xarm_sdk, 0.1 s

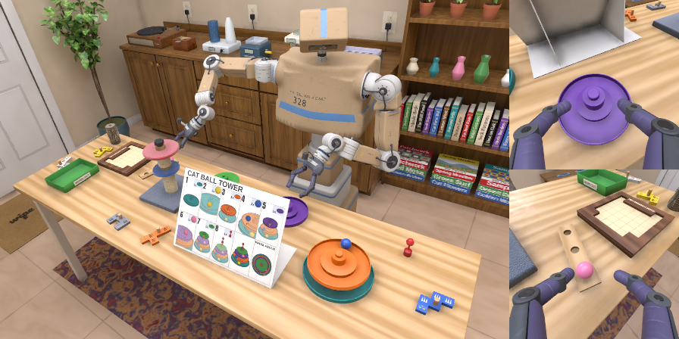R 382 -616 841, 57 -53 -63, -68 -73 0, 53, tips 0 -35 146, 0 35 147. L 427 84 857, 71 -32 -62, -42 -91 -1, 63, tips 0 40 146, 0 -39 146. Base. Camera 1407 614 1754, -66 -48 -58, -54 84 -8
right.set_servo_cartesian([382.0, -616.0, 841.2, -179.9, -51.0, -43.1])
right.set_gripper_position(360)
right.move_thumb(0.0, -35.2, 146.4)
right.move_index(0.0, 34.8, 146.7)
left.set_servo_cartesian([426.9, 83.7, 856.7, -179.5, -51.7, -25.1])
left.set_gripper_position(424)
left.move_thumb(0.0, 40.1, 146.1)
left.move_index(0.0, -39.4, 146.4)
base.move(0.0, 0.0, 0.0)

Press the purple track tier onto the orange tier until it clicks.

right.set_servo_cartesian([381.8, -616.3, 841.3, -179.9, -51.0, -43.0])
right.set_gripper_position(362)
right.move_thumb(0.0, -35.4, 146.4)
right.move_index(0.0, 35.1, 146.7)
left.set_servo_cartesian([426.4, 83.3, 856.0, -179.7, -51.6, -25.0])
left.set_gripper_position(427)
left.move_thumb(0.0, 40.3, 146.1)
left.move_index(0.0, -39.7, 146.4)
